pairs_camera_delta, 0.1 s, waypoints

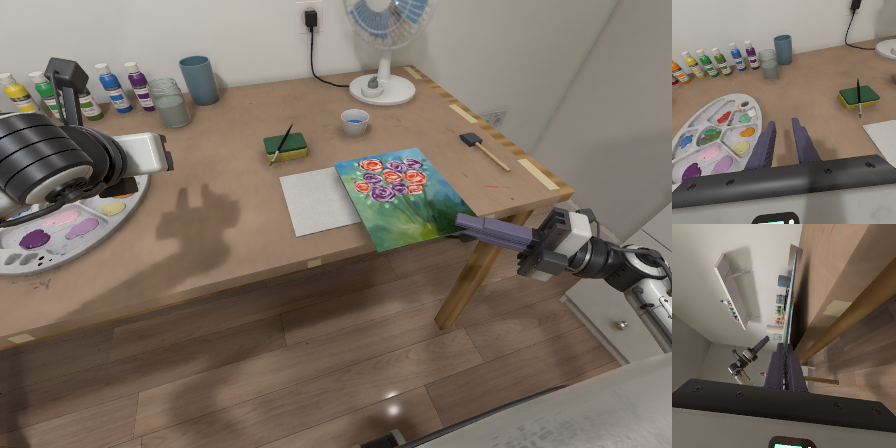R 224 -1 523, -93 -28 25, 0 67 74, 3. L -311 -109 500, -20 -21 96, 97 -18 16, 30. Camera 1164, 0 -67 -74

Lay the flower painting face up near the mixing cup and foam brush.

R: position x=+65 y=-5 z=+26 rotation rx=+0.0 ry=-0.5 rz=+0.2 grip=-3 | L: position x=+0 y=+0 z=+0 rotation rx=+0.0 ry=-0.1 rz=+0.3
